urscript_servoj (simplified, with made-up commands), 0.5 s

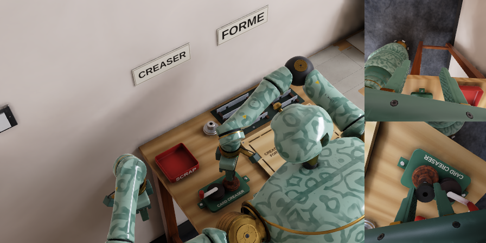R joints 123 -1 -103 104 -99 87 -146, 374 72 94, 0 0 -100, -66 75 0, 30. L joints 145 87 -112 124 152 -131 -14, 378 398 175, 0 -2 -100, 98 -18 0, 53. Torso joints 224. Base. Camera -413 635 1513, 57 -30 -76, -54 -84 -8
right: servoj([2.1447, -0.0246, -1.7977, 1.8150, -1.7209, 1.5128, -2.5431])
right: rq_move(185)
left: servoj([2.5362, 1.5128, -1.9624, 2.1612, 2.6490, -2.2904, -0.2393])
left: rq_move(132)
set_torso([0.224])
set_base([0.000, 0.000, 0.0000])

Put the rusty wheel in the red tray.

right: servoj([2.2151, 0.2431, -1.7893, 2.0509, -1.7042, 1.5441, -2.4434])
right: rq_move(207)
left: servoj([2.4950, 1.4430, -1.9516, 2.2467, 2.5994, -2.1655, -0.1784])
set_base([0.000, 0.000, 0.0001])
